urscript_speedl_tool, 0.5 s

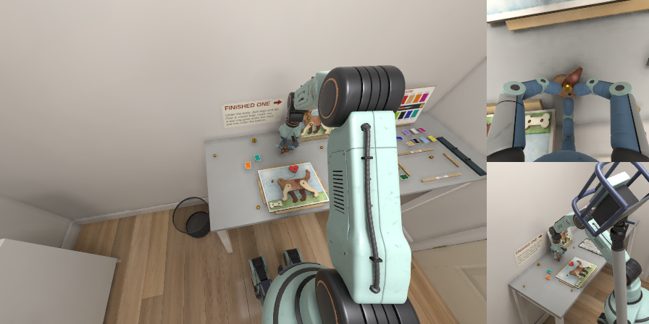R 209 633 549, 0 100 0, -89 0 45, 21, tips 0 -19 133, 15 10 132, -15 10 132. Base. Camera 665, 0 81 58, 100 0 0

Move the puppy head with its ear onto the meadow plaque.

speedl(in_tool([0.000, 0.000, 0.011, 0.00, 0.00, 0.00]), a=5)
rq_move(218)
set_thumb([0.000, 0.004, -0.001])
set_index([-0.002, -0.003, -0.001])
set_middle([0.001, -0.003, 0.000])
set_base([0.000, 0.000, 0.000])
